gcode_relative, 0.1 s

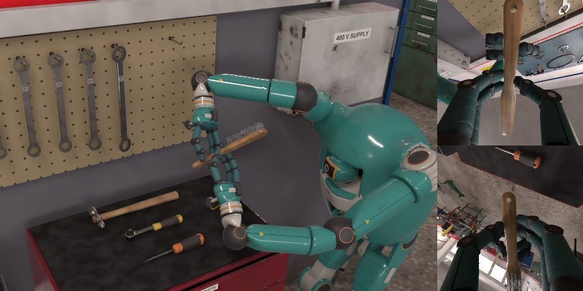R 604 -108 292, 30 61 -73, -88 -13 -46, 19, tips 0 -18 146, 12 18 147, -12 18 147. L 585 -63 315, -25 -75 61, 86 11 49, 12, tips 0 14 145, 12 -16 146, -12 -16 146. Camera 1299 978 1007, -50 -73 -46, -84 54 4

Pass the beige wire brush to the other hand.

T1 G91 G1 X0.0 Y0.0 Z0.0 A0.0 B0.0 C0.0 S1.8
T1 M100 (thumb) 0.0 12.9 -6.8
T1 M100 (index) 0.0 -10.0 -4.8
T1 M100 (middle) 0.0 -9.4 -3.8
T2 G91 G1 X0.0 Y0.0 Z0.0 A0.0 B0.0 C0.0 S0.4
